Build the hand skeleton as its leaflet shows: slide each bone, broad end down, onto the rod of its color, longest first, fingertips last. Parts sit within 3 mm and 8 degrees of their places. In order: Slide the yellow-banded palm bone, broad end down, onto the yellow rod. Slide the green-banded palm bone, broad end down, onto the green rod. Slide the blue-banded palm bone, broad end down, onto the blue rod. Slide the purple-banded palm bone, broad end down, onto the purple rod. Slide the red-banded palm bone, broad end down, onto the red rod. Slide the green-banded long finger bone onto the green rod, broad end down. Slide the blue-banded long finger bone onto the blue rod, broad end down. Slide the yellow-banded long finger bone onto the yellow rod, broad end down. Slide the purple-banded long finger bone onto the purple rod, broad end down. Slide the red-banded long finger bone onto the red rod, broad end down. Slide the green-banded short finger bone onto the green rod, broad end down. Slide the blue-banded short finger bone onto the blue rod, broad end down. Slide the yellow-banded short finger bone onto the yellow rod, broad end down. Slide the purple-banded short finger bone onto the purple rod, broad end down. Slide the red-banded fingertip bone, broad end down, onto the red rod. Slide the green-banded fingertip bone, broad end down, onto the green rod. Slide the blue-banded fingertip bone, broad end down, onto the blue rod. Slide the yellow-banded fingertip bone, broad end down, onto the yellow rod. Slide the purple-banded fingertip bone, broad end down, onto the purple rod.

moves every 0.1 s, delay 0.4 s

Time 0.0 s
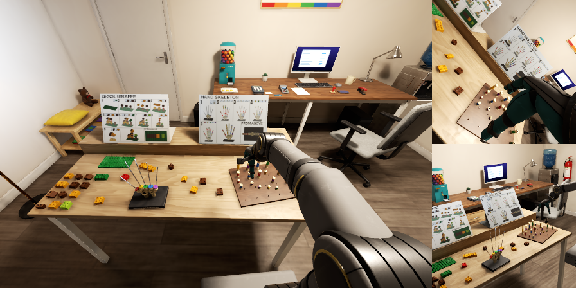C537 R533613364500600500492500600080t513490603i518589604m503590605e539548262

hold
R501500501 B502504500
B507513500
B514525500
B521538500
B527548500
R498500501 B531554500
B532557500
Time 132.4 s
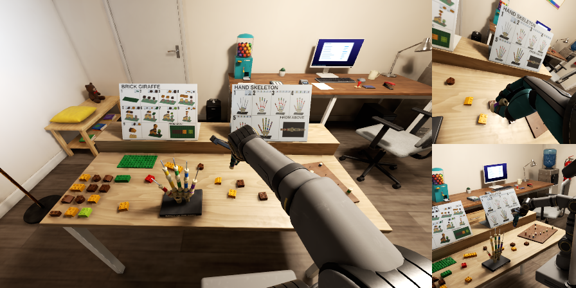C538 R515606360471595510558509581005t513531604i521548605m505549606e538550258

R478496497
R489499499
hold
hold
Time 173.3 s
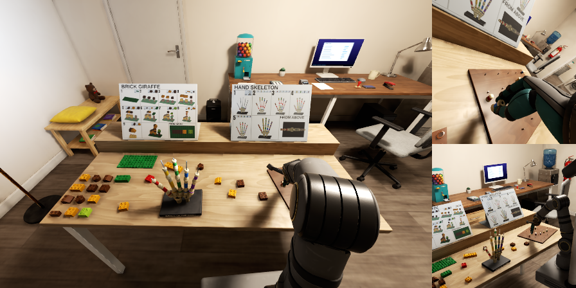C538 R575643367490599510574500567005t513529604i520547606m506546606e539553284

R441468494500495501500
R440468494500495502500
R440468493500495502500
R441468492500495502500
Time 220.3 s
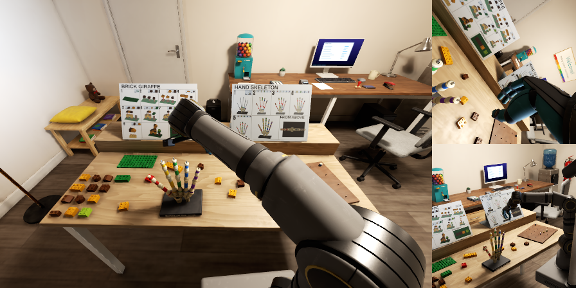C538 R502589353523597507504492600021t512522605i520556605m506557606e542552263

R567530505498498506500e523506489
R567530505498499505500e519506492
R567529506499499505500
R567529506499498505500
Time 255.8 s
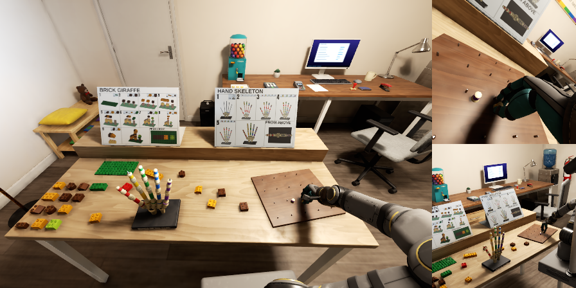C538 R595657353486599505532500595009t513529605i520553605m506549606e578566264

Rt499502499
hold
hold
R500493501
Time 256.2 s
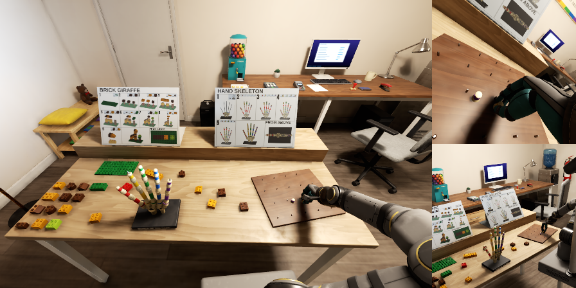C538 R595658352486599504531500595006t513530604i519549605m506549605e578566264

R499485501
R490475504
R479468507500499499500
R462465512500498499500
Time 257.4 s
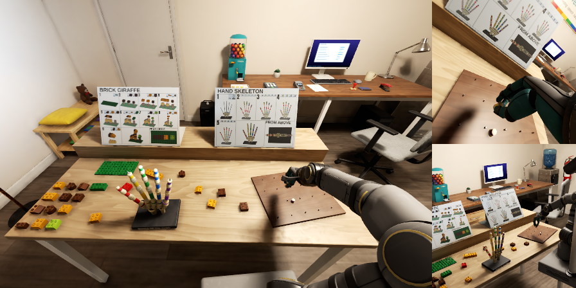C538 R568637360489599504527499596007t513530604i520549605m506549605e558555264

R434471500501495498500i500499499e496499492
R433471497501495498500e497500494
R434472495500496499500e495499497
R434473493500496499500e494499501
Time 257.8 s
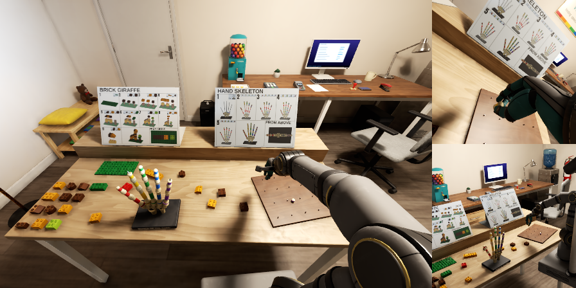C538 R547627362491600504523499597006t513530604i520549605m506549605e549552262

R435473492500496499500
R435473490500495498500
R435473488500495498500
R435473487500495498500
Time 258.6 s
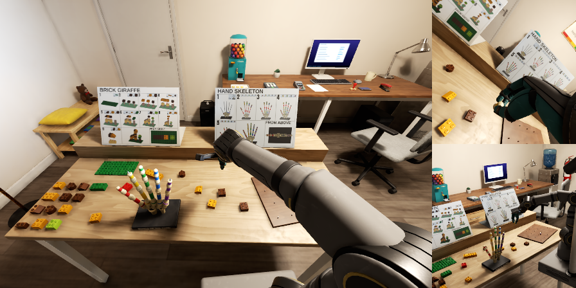C538 R502608357496600504512497599006t513530604i520549604m506549605e543552262

R437474486500495498500
R436474486500496499500
R436474486500496499500
R436474486500496499500
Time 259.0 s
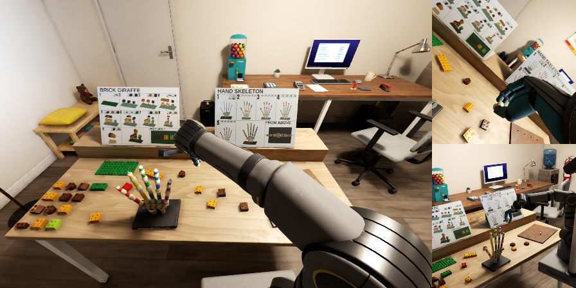C538 R482600353497600504508496600006t513530604i520549604m506549605e537552265

R436476485501496499500
R436481485501497499500
R438489485501497499500
R449505488500497499500
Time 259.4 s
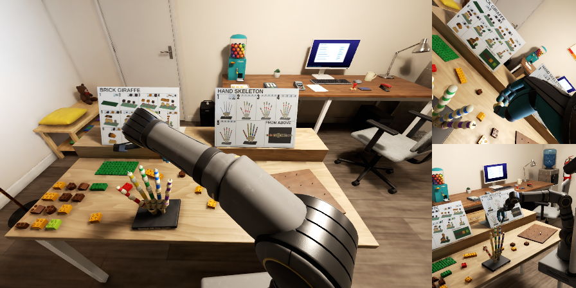C538 R460591348499600504503496600006t513530604i520549604m506549605e525553271

R464519492
R482524496
R493520498500499500500t500503500
R499511500t500502500
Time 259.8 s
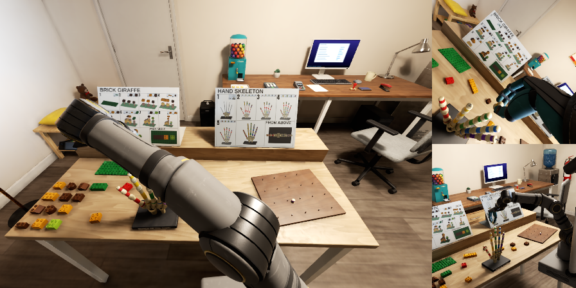C538 R436586343502600504499496600006t513530604i520549604m506549605e504563278

hold
hold
Rt500503499i500500501
hold
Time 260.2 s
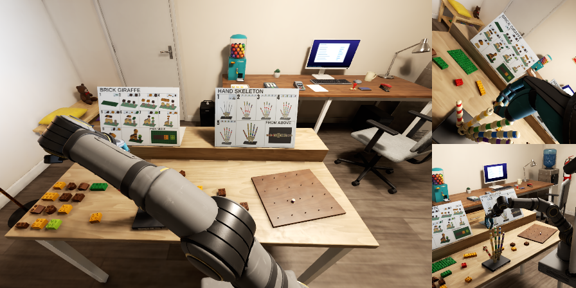C538 R431593341502600504498496600006t513530604i520549604m506549605e502564278

hold
hold
hold
hold
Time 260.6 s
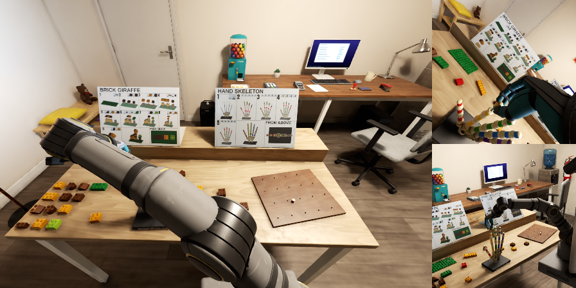C538 R431593342502600504497496600007t514530604i520549605m506549605e502564278

R502499501
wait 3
R501502501500500503500
R502504500500500506500
R502505500499500506500
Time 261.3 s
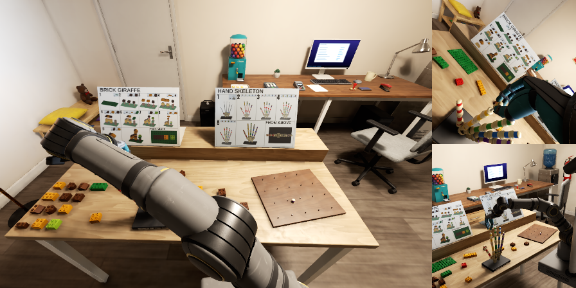C538 R431593342502600504497496600006t514530604i520549605m506549605e502564278

R502506500
R502507500
R502508501
R502507500
R502505501
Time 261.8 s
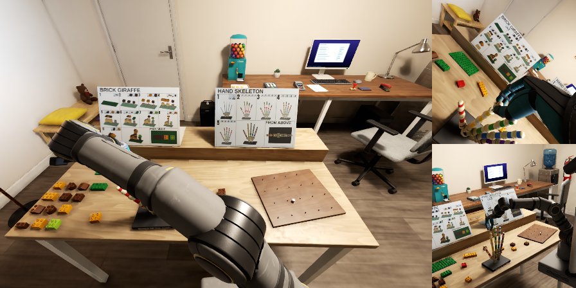C538 R431594342497600504498496600006t514530604i520549605m506549605e505562277

hold
R501501501
hold
hold
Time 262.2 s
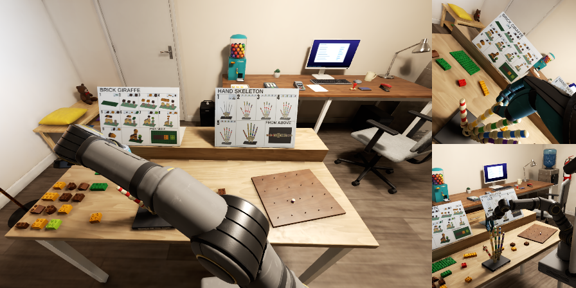C538 R432597342496600503498497600006t514530604i520549605m506549605e506562277

Rt500501500m500499500
Rt500501500m500500501
Rt500499500i500501500m500501500
Rt500498500i500502500m500502500
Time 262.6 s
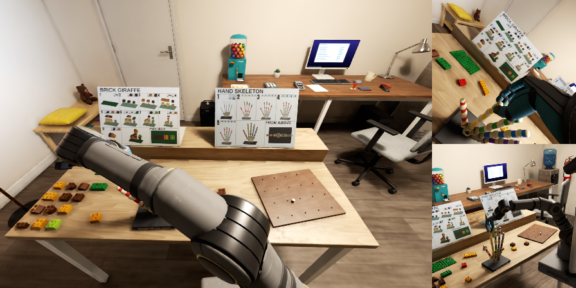C538 R432598342496600503498497600006t514530604i520549605m506549605e506562277

Rt500497500i500503500m500503499
Rt500497500i500504500m500503500
Rt500497500i500504500m500504500
Rt499498500
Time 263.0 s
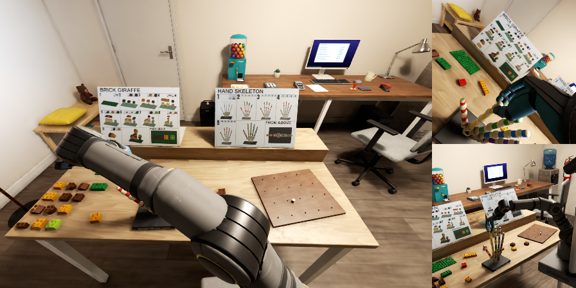C538 R432598342496600503498497600009t514528604i520550605m506550606e506562277

hold
Rt499499500
R501495500t500497500i500502500m500502500
R500487500t500497500
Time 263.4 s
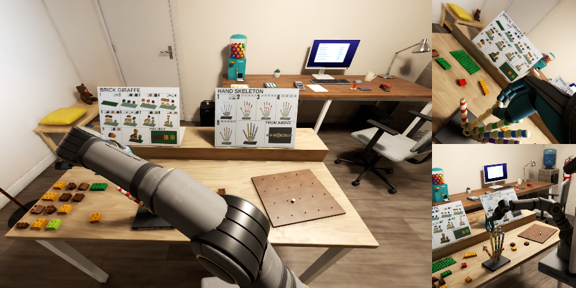C538 R432598342496600503498497600016t513525604i520554605m506554605e506562277

R509479501500499501500
R526474503
R546476505500498501500
R561484506
R568494507
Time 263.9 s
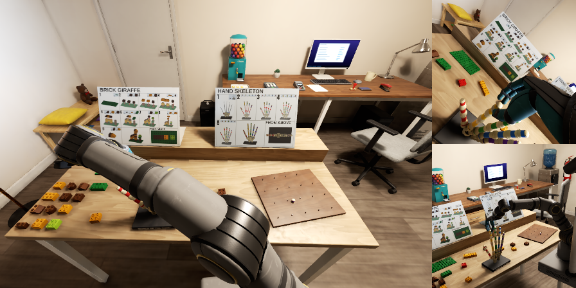C538 R432596342496600503498497600020t513523604i520556605m506556605e506562277

R570501507499499501500
R570506508499498501500
R569510510499498501500
R568513510499498500500
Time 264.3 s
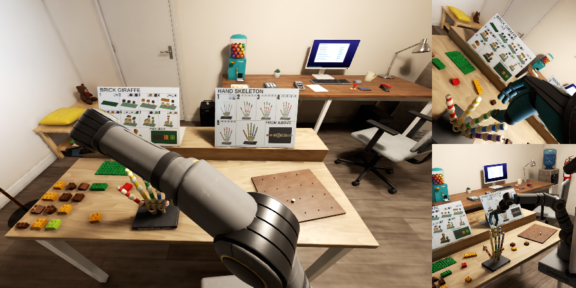C538 R444589343495600503496496600022t513522604i520556605m506556605e516556274

R567517511499498500500e540501482
R566520512499498501500e538503484
R565524513499498501500
R564526514499498501500
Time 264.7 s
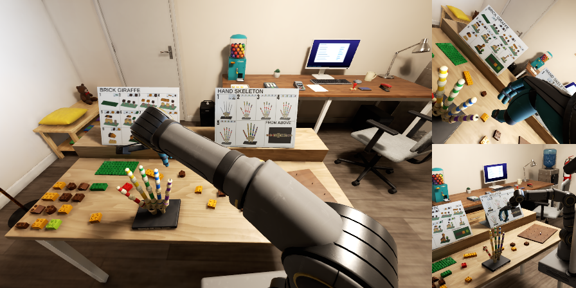C538 R467590345493600503494497600022t513522604i520556605m506556605e534552266

R563528514499498501500
R562530514499498501500
R562531514499498501500
R561532513e519506497
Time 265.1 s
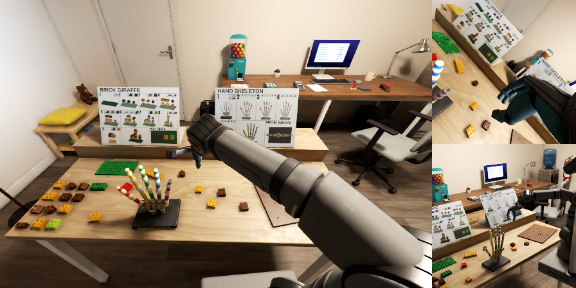C538 R489597349492600502491497600022t513522604i520556605m506556605e547552260

R561532512499498501500
R561532511
R561532509500498501500
R561533508500498501500
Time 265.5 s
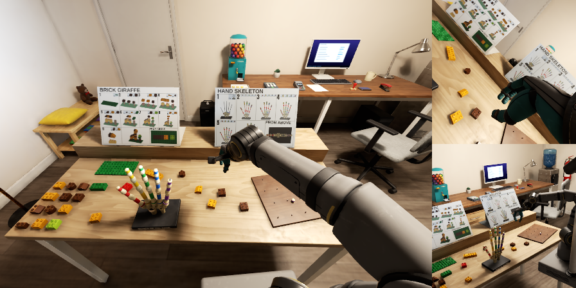C538 R513608353490600500488498599022t513522604i520556605m506556605e556554256

R561533506
R562534505499498500500e531515506
R562533502499498500500
R562534500499498500500
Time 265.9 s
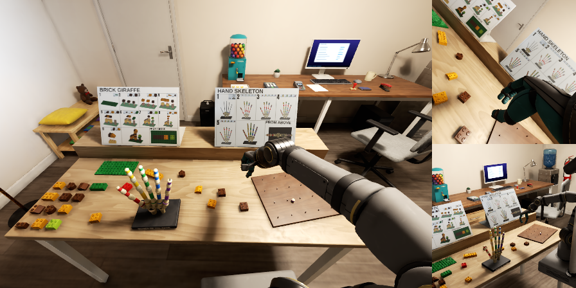C538 R532618356489599500486499599022t513522604i520556605m506556605e561556256

R561534498500498501500
R559535496
R558535494499498501500
R553535492
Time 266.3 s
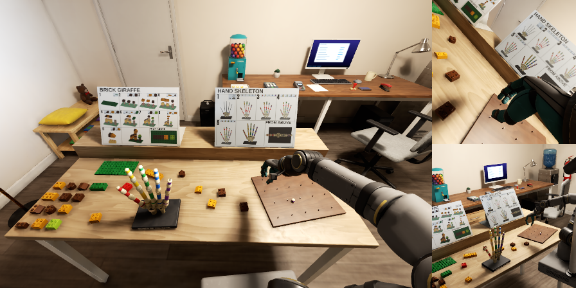C538 R552629358488599499483499599022t513522605i520556605m506556605e571561258

R544533492
R531528494
R517521496
R507513498
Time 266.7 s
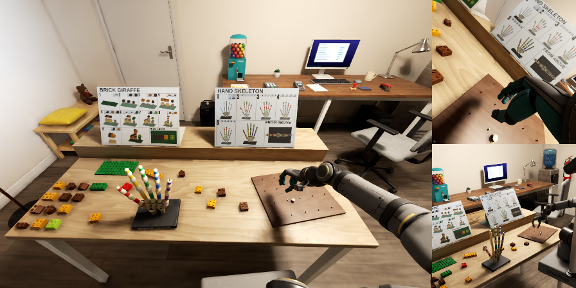C538 R573641356486599498481499598022t513522605i520556605m506556605e583571258

hold
R500502500500499500500
hold
R500500501
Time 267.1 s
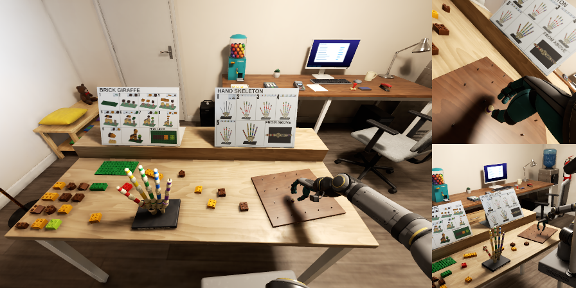C538 R585651354486599497480500598022t513522604i520556605m506556605e590578257

hold
hold
hold
hold
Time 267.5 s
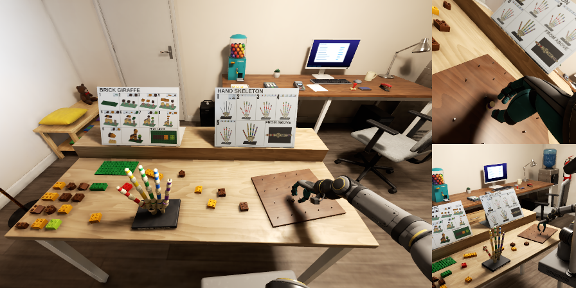C538 R586653353486599497480500598022t513522604i520556605m506556605e591579257

hold
R499500500
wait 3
R497505501
R494510501
R492513501
R493512500
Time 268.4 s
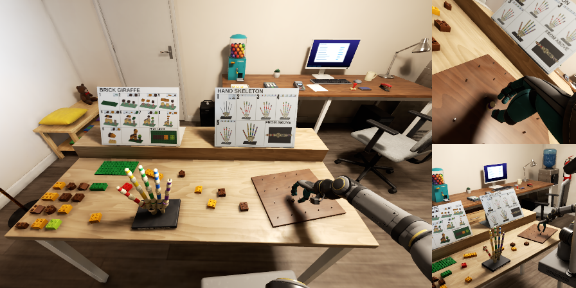C538 R586653353486599497479500598022t513522604i520556605m506556605e591579257

R495508500
hold
hold
Rt500504500i500497500m500497500
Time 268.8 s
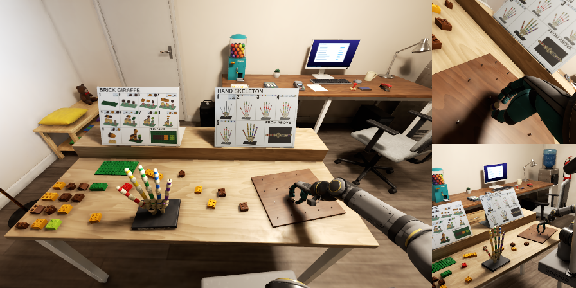C538 R583657353486599497479500598022t513522604i520556605m506556605e591580258

Rt500506500i500495500m500494500
Ri500495500
Rt500505500i500494500m500494500
Rt500504500i500494500m500494500
Rt500504500i500494500m500494500
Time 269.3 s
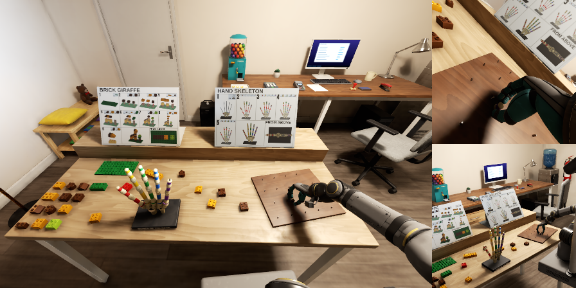C538 R583658353486599497480500598021t513522605i520556605m506556605e591580259

Rt499500500i500494500m499499500
Rt500502499i500497499m499497498
Rt500507498m499495498
hold
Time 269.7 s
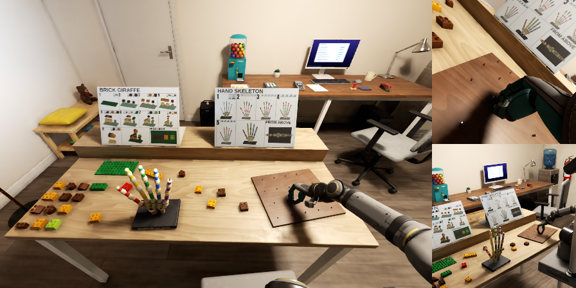C538 R583658353486599497480500598007t513528605i520548606m506549606e591580258

hold
hold
R500494500
R499486501m500495497
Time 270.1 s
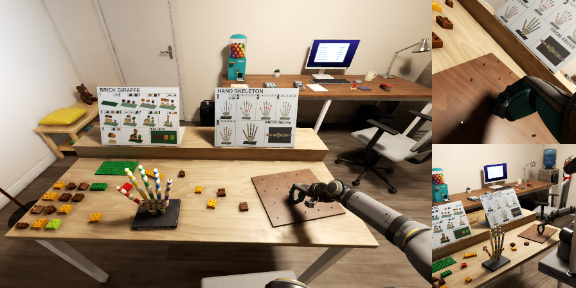C538 R583658353486599497480500598005t513528605i520544605m505548606e591580258

R492477502
R482471503500499501500
R465467506501498502500
R452467508501497503500
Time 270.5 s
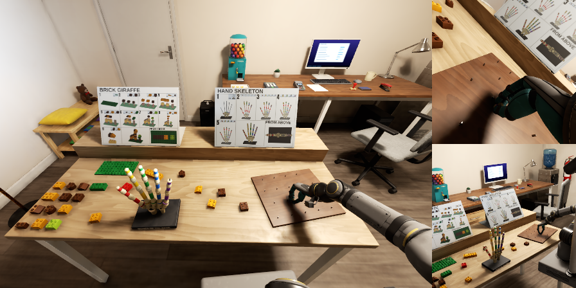C538 R583657353486599497479500598004t513530605i520545605m505548606e590579258

R443470509501497504500
R440472509501497504500
R439474508501496504500
R438474506501496504500
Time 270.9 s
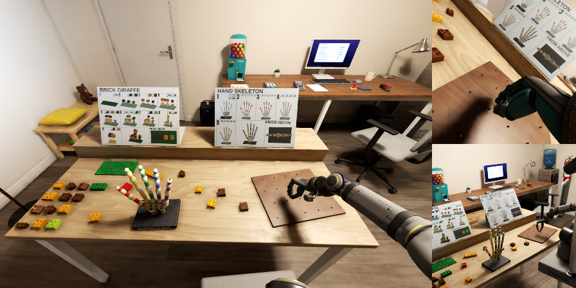C538 R578648354486599498479499598004t513529605i520545605m506548606e587575257

R438475504501496505500
R438475502501496505500
R439475499501496505500
R438475497502496505500
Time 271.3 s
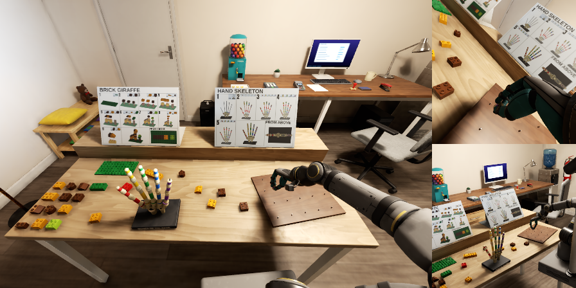C538 R558638357482598498475497597004t514529605i520545605m506548606e581568259

R439474495502496505500e487491504
R439475493502495505500
R439475491501495505500t498506498m500495498
R439476489501495505500
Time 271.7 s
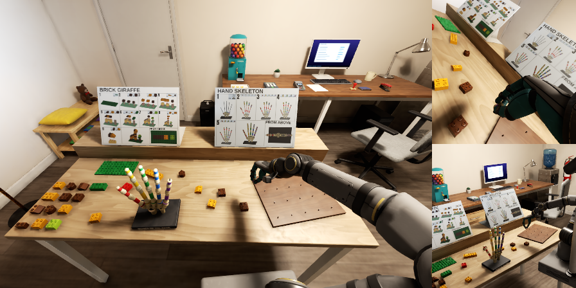C538 R534628358477597498470494595004t514529605i520545605m506548606e573562262

R439476487501496505500
R440476485501496505500
R440476483501496505500
R441476482501496504500
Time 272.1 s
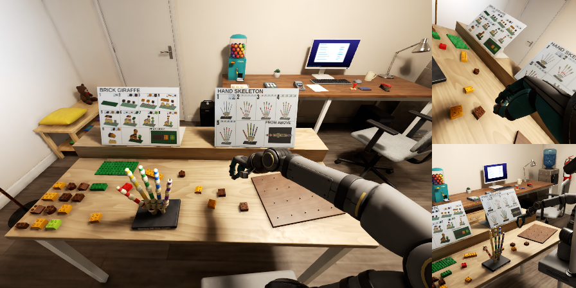C538 R512620356472596499466491594004t513530605i520545605m506548606e568559264

R441477482501497504500
R443479482501497504500
R450482483501497504500
R458486486
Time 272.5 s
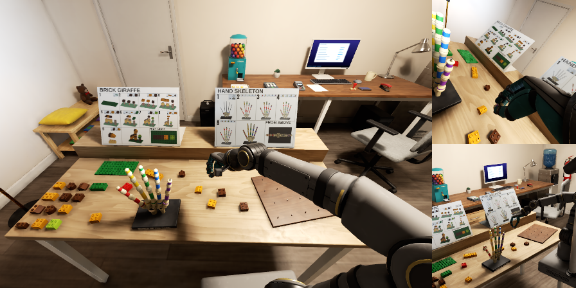C538 R494613351467595499463488592004t513529605i520545605m506548606e563557264

R470492490501498502500
R480496494
R491499497
hold
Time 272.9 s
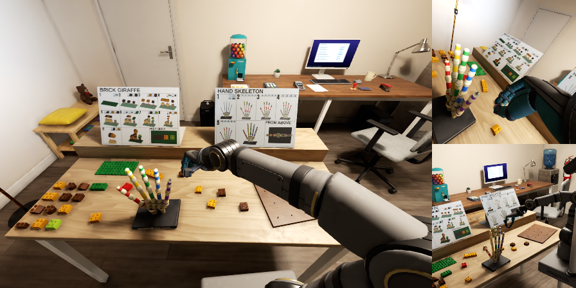C538 R473605345463593499459485590004t513529605i520545605m506548606e553553264

hold
hold
hold
hold
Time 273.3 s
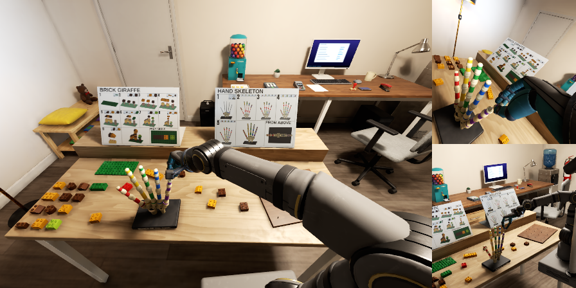C538 R466603342462593499459484590004t513529605i520545605m506548606e550553265

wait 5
R498502501
R496504501500501499500
R495506501
R497506501
R498507501
R499507501
